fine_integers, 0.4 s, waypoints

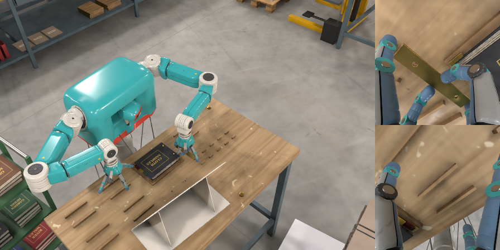R 299 -274 93, 2 0 -100, -100 4 -2, 126, tips 0 -73 123, 95 0 110, 0 72 124, -96 0 109. L 425 74 58, -1 1 -100, -8 -100 -1, 17, tips 0 16 111, 76 0 122, 0 -15 110, -76 0 122. Base. Camera 1271 -843 1494, -47 53 -71, 77 64 -4
29920,-27435,9275,-21641,22635,-199,12610,0,-7254,12345,9515,0,10956,0,7226,12360,-9597,0,10865,42487,7371,5792,-31306,1203,140,1704,0,1550,11116,7650,0,12159,0,-1493,11018,-7558,0,12162,0,0,0

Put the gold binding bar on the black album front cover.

29908,-27480,9313,-21639,22632,-203,12610,0,-7226,12341,9644,0,10809,0,7156,12374,-9538,0,10916,38134,5919,7171,-31309,1210,152,273,0,1089,10848,7611,0,12176,0,-875,10646,-7564,0,12152,3,1,-4
